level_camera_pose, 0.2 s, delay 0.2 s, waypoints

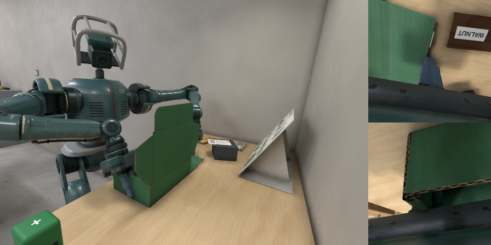R -142 336 466, 43 86 -27, 51 2 86, 9. L 63 343 813, 1 100 2, 50 -2 86, 0. Base. Camera 360, 1 22 97, 100 -6 0
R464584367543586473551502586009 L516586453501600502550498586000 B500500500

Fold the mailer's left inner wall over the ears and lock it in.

R465585366544585472551503586000 L513576451500600500549500587000
